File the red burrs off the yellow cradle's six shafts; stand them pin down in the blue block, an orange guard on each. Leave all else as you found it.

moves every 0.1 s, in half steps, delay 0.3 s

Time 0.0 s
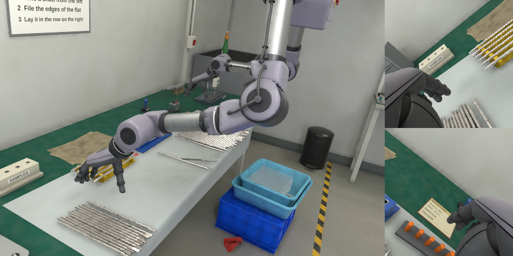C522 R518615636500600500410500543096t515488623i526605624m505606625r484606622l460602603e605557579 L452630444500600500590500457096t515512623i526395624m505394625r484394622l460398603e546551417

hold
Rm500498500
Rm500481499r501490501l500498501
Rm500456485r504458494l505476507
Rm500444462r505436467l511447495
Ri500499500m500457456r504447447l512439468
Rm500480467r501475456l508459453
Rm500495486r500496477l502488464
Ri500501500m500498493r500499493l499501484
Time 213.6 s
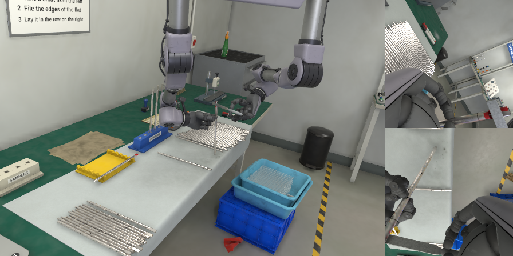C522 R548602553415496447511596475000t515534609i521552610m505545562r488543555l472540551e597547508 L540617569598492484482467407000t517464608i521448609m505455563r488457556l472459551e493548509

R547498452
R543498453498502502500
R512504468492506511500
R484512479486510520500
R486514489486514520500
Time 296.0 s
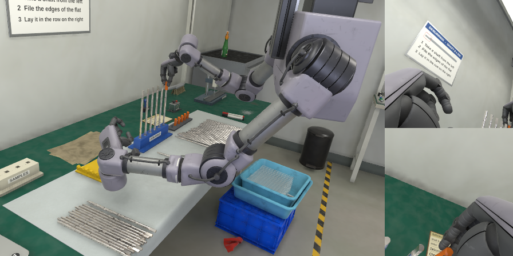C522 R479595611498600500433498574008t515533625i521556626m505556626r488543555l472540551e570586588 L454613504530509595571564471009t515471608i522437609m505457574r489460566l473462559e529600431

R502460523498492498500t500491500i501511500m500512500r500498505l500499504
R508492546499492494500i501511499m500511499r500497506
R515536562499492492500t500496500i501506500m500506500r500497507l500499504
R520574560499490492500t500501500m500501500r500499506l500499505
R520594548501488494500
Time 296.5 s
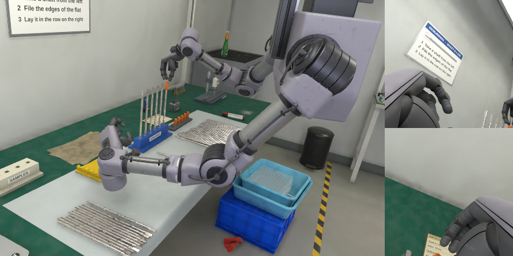C522 R480588614499600500430500572022t515527624i522564625m505564626r488541558l472539553e570581593 L454613504530509595571564471009t515471608i522437609m505457574r489460566l473462559e529600431

R520602538500486498500l500499504
R522604535502486500500
R524604537502488502500r500500501
R524604537500490502500
R526596537499492504500
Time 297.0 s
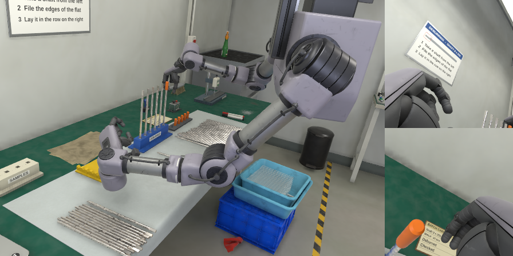C522 R485610627505600500423504564026t515526624i522568625m505568625r489540565l473538559e581576599 L454613503530509595571564471009t515471608i522437609m505457574r489460566l473462559e529600431

R528588536499492506500
R529576532501494506500
R524558525501496504500
R516538515501498504500
R508524510
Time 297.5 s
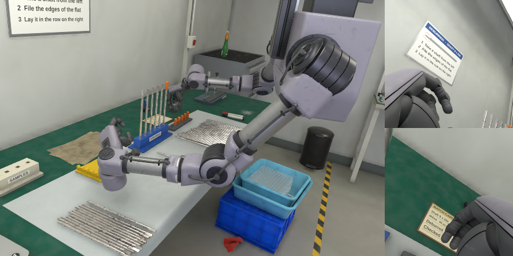C522 R492635637502600499418502557026t515527624i522568625m505567625r489540566l473538560e588579596 L454613503530509595571564471009t515471608i522437609m505457574r489460566l473462559e529600431

R505510505
hold
hold
hold
hold
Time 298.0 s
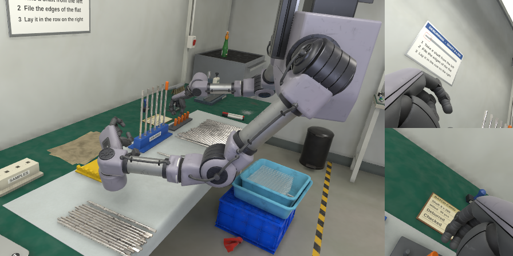C522 R495642640500600500417500556026t515527624i522568625m505567625r489540566l473538560e590581594 L454613503530509595571564471009t515471608i522437609m505457574r489460566l473462559e529600431

R494510497
R491522492
R494532491
R497534493
R500528500
R500518500
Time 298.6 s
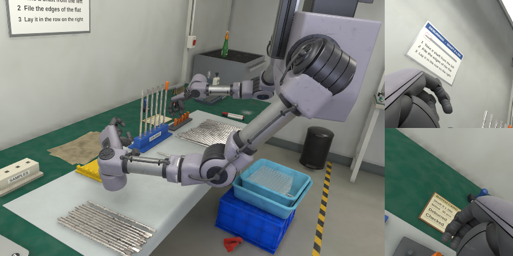C522 R494646639500600500417500556026t515527624i522568625m505567625r489540566l473538560e588585591 L454613503530509595571564471009t515471608i522437609m505457574r489460566l473462559e529600431

R500508500
hold
hold
hold
hold
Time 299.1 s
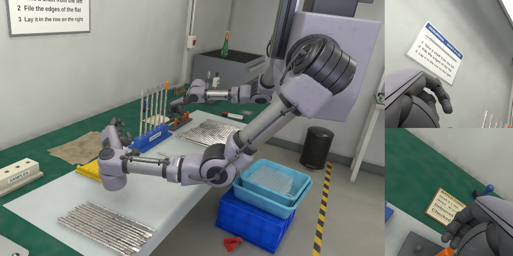C522 R494650639500600500417500556026t515527624i522568625m505567625r489540566l473538560e586587589 L454613504530509595571564471009t515471608i522437609m505457574r489460566l473462559e529600431

Rt500503500i500496500m500496500
Rt500505500i500495500m500495500
Ri499495500m500495500
Rt500504500i499494500m500495500
Rt500504500i499495500m500495500
Rt500504500i499494500m500495500
Rt500504500i499494500m500495500
Rt501500500i499494500m500494500
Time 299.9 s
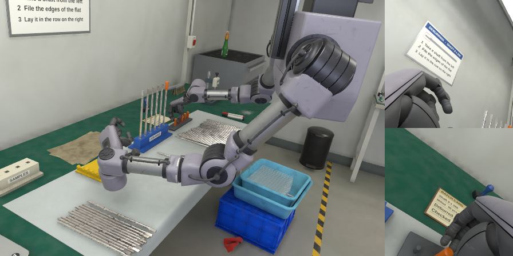C522 R494650639500600500417500556016t515531624i522562626m505562625r489540566l473538560e586587589 L454613503530509595571564471009t515471608i522437609m505457574r489460566l473462559e529600431

Rt500503499i500498499m500498499
Rt501511497i500496498m500497498r500501498l500500499
Rt501519494i500494497m500496497r500500497l500500497
Rt502519493i499492497m500493496
R500492500i499490497m500491496r500500497
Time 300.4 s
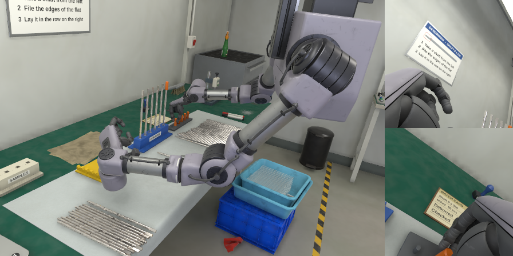C522 R494650639500600500417500556008t515532625i521555626m505555626r489540566l473538560e586587589 L454613503530509595571564471009t515471608i522437609m505457574r489460566l473462559e529600431

R500478500t502516494i499490496r500500497l500500498
R498460498l500500498
R495444493500504498500r500500497l500500498
R491426484505508497500l500500498
R483410472509514496500
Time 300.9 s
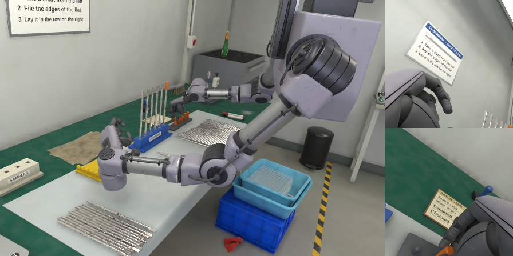C522 R493648639500600500417500556005t515536624i521556626m505557625r489540562l473538556e587586590 L454613503530509595571564471009t515471608i522437609m505457574r489460566l473462559e529600431

R480402466513516496500r500501497l500501498
R475398467516514501500
R475398469517510505500
R475400469517508507500t501516495r500501499l500501498
R475398467518506511500
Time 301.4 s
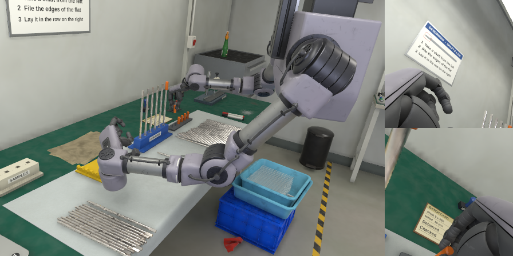C522 R491628634502600506422498563005t515536624i521556625m505556625r489540559l473538553e589580595 L454613503530509595571564471009t515471608i522437609m505457574r489460566l473462559e529600431

R476400465518504513500
R480402462518500515500
R484402456517498517500
R487408449517496519500
R489418437514492523500
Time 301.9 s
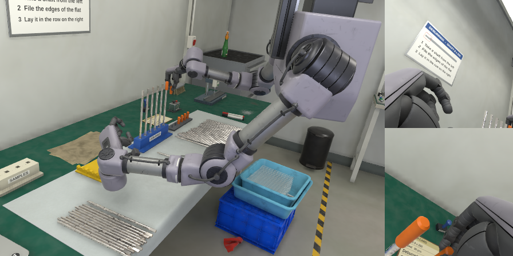C522 R484602626495597522428481567005t515536624i521556625m505556625r488542556l472539551e584580595 L454613503530509595571564471009t515471608i522437609m505457574r489460566l473462559e529600431

R493442424508486524500
R499476416500482520500
R502504421495482517500
R503524438494484513500
R503530460495488507500
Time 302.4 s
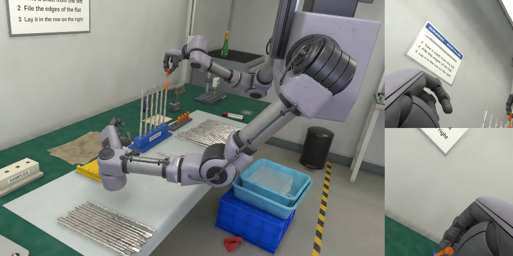C522 R480579612476591533430460559005t515536624i521556625m505556625r488542556l472539551e582584593 L454613503530509595571564471009t515471608i522437609m505457574r489460566l473462559e529600431

R501526484
R499516496
R498508500
hold
hold
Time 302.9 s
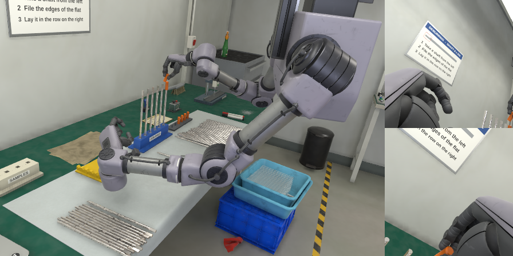C522 R480583598463589527428454552005t515536624i521556625m505556625r488542556l472539551e587591586 L454613503530509595571564471009t515471608i522437609m505457574r489460566l473462559e529600431

hold
hold
R497508504
R493516507
R490514508
R488504508498500498500
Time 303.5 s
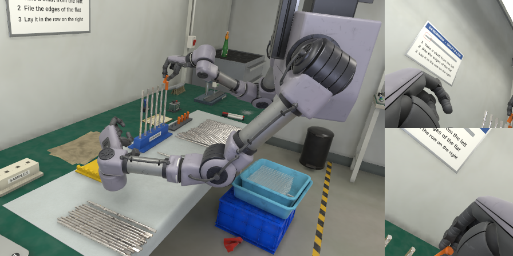C522 R480585598463589527428455552005t515536624i521556625m505556625r488542556l472539551e587591585 L454613503530509595571564471009t515471608i522437609m505457574r489460566l473462559e529600431

R488502510492502488500
R488502510485502481500
R486502508480500474500
R488502508479500470500
R488504508479500470500
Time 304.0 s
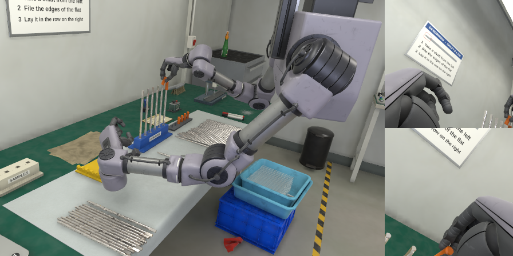C522 R478587600468592523426461554005t515536624i521556625m505556625r488542556l472539551e584592584 L454613504530509595571564471009t515471608i522437609m505457574r489460566l473462559e529600431

R491508506482500474500
R493508503487498481500
R498504502492498488500
R500502502
hold
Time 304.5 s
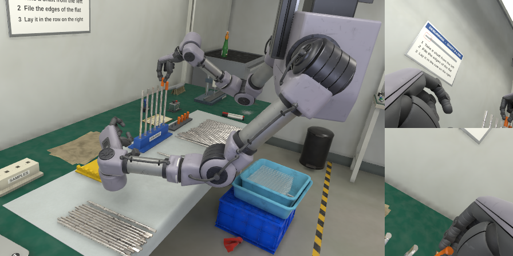C522 R476589601493600506419491558005t515536624i521556625m505556625r488542556l472539551e567589585 L454613504530509595571564471009t515471608i522437609m505457574r489460566l473462559e529600431

hold
hold
R498506502497500495500
R498514502495500493500
R498522502
R500526500
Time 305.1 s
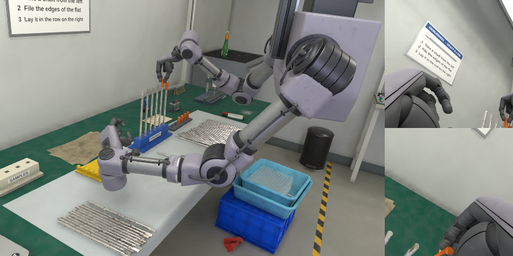C522 R476589601495600504419494558005t515536624i521556625m505556625r488542556l472539551e566589585 L454613503530509595571564471009t515471608i522437609m505457574r489460566l473462559e529600431

R500522500
R500516500
hold
hold
R500502500
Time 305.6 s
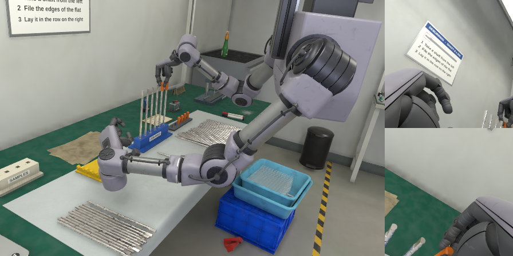C522 R475595601498600502419497558005t515536624i521556625m505556625r488542556l472539551e566590583 L454613503530509595571564471009t515471608i522437609m505457574r489460566l473462559e529600431

hold
hold
R500502500498504500500t501510497i500495499m500495498r500501500l500501500
R500502500498506500500t500502500i500499500m500499500r500501500l500501500
R500502500500506500500t500499500i500501500m500501500r500499500l500499500
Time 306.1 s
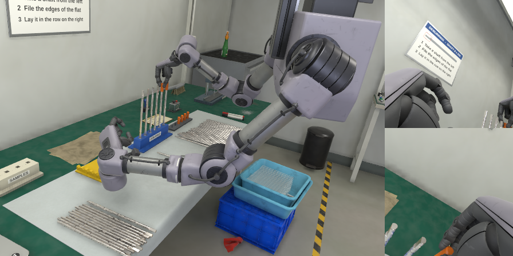C522 R475595602498600502419497558005t515536624i521556625m505556625r488542556l472539551e566591583 L454613504530509595571564471009t515471608i522437609m505457574r489460566l473462559e529600431

R500500498500506500500r500499500l500499500
R502492498500502500500t500500499i500501499m500501499
R502482502500498500500t500499500i500501500m500501500
R502464513500494498500t500496500i500504500m500504500
R503456529499494494500t500492500i501510500m500510500r500499504l500499503
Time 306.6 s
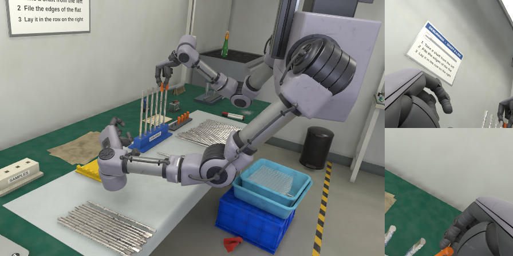C522 R475595601498600501422498562009t515534625i521557626m505558626r488542556l473539551e565592581 L454613503530509595571564471009t515471608i522437609m505457574r489460566l473462559e529600431

R509468561496498489500i501510500m500510500r500499505l500499505
R519494589493504484500t500496500i501507500m500506500r500499505
R525532596491504482500i500502500r500499506l500499505
R527562584492502486500l500500504
R526586570496502491500r500500504l500500503
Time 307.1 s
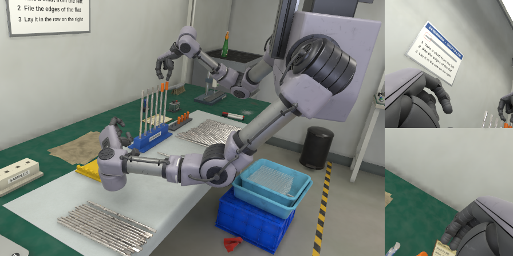C522 R477588610504600500420503560025t515526624i522567625m505567625r489541560l473538554e564583590 L454613503530509595571564471009t515471608i522437609m505457574r489460566l473462559e529600431

R524594559
R523600553500500502500l500500501
R526602549501500504500
R530602548503502507500
R532600546504502509500
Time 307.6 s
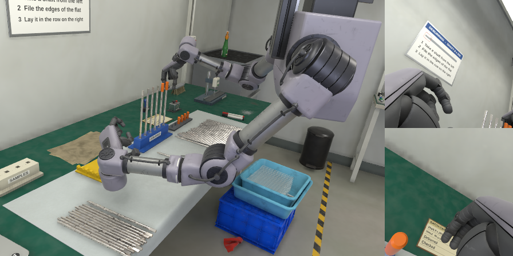C522 R484606630513599494422514561026t515526625i522568625m505568625r489540566l473538559e573575598 L454613503530509595571564471009t515471608i522437609m505457574r489460566l473462559e529600431

R538596548506502511500
R541586544506502513500
R540574538506500511500
R533556528506500509500
R523536518
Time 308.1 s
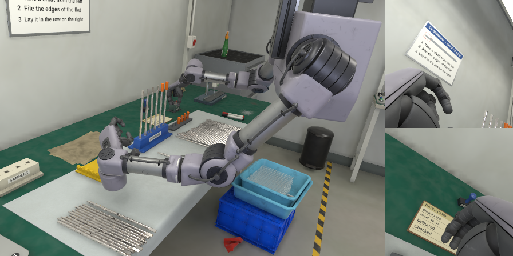C522 R492631642506600497422507562026t515526625i522568625m505568625r489540566l473538560e583578597 L454613503530509595571564471009t515471608i522437609m505457574r489460566l473462559e529600431

R514522511
R507510505502500502500
hold
hold
hold
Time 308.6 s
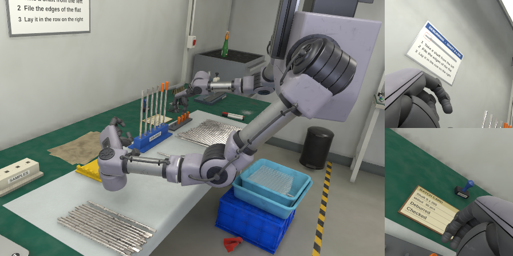C522 R498642648501600500422501562026t515526625i522568625m505568625r489540566l473538560e589579596 L454613503530509595571564471009t515471608i522437609m505457574r489460566l473462559e529600431

hold
hold
R497510495
R494522491
R494532491
R497534493
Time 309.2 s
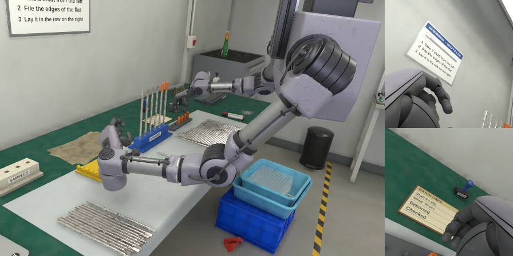C522 R498642648500600500422500562026t515526625i522568625m505568625r489540566l473538560e590579596 L454613504530509595571564471009t515471608i522437609m505457574r489460566l473462559e529600431

R498526498
R500518500
hold
hold
hold
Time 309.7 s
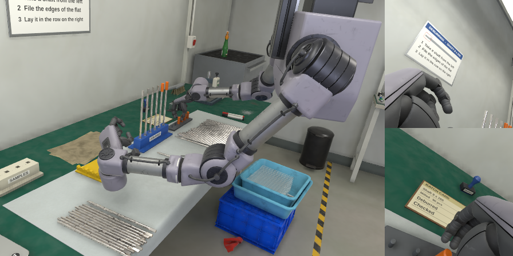C522 R497649647500600500422500562026t515526625i522568625m505568625r489540566l473538560e587584592 L454613503530509595571564471009t515471608i522437609m505457574r489460566l473462559e529600431

hold
Rt500503500i500499500m500498500
Rt500506500i500495500m500495500
Rm500495500
Rt500505500i500495500m500495500
Rt500505500i500495500m500495500
Rt500505500i500495500m500495500
